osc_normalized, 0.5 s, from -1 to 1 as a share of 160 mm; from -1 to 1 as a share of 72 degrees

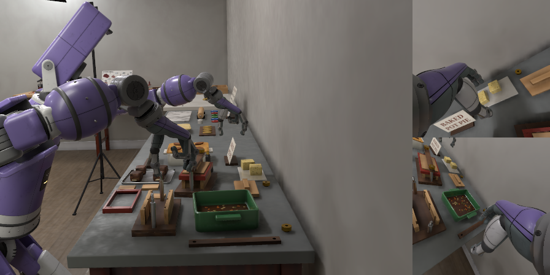R 469 -285 218, 0 0 -100, 85 52 0, 66, tips 15 6 125, 24 87 125, 6 87 125, -10 41 66. L 650 351 180, 0 -1 -100, -100 -9 0, 68, tips 15 -5 125, 24 -88 126, 6 -89 125, -10 -41 66. Base. Camera 555 -1251 490, 0 98 -20, 100 0 -3

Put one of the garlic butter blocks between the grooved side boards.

[0.000, 0.000, 0.000, 0.000, 0.000, 0.000, -0.37, 0.000, 0.000, 0.000, 0.000, 0.000, 0.000, 0.000, 0.000, 0.000, 0.000, 0.000, 0.000, 0.000, 0.000, 0.000, 0.000, 0.000, 0.000, -0.41, 0.000, 0.000, 0.000, 0.000, 0.000, 0.000, 0.000, 0.000, 0.000, 0.000, 0.000, 0.000, 0.351, 0.355, 0.001]
